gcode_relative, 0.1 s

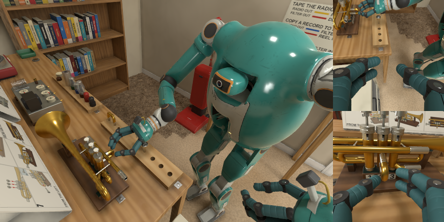R 560 -53 878, 95 12 -30, 17 -98 15, 23, tips 0 -21 144, 12 20 146, -12 18 146. L 333 314 1017, 12 -76 -64, -99 -17 1, 28, tips 0 21 146, 12 -21 147, -12 -26 147. Base. Camera 616 381 1397, -39 -67 -63, -88 46 6

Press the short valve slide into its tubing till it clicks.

T1 G91 G1 X-11.1 Y-17.2 Z3.6 A1.3 B-1.1 C1.3 S70.0
T1 M100 (index) 0.0 3.2 -0.8
T1 M100 (middle) 0.0 4.0 -0.8
T2 G91 G1 X0.0 Y0.0 Z0.0 A0.0 B0.0 C0.0 S27.7
